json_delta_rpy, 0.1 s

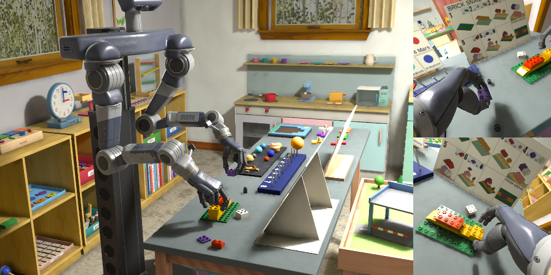R 472 -135 795, -2 23 -97, 97 25 4, 46, tips 15 16 124, 24 77 125, 6 77 125, -10 41 61, -21 39 55. L 365 156 810, 12 -39 -91, -99 -11 -8, 26, tips 15 -25 124, 24 -66 125, 6 -66 125, -10 -43 56, -22 -42 51. Base. Camera 1317 -1365 1444, -56 79 -27, 82 57 -3

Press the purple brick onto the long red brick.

{"right": {"position": {"x": 6.7, "y": -6.9, "z": 8.5}, "rotation": {"roll": 0.3, "pitch": -1.3, "yaw": -2.3}, "grip": 0.49, "ring": {"ring_x": 0.1, "ring_y": 0.9, "ring_z": 2.2}, "little": {"little_x": 0.3, "little_y": 0.9, "little_z": 2.9}}, "left": {"position": {"x": 7.8, "y": -20.3, "z": 4.1}, "rotation": {"roll": -0.7, "pitch": -0.8, "yaw": 1.2}, "grip": 0.12}}
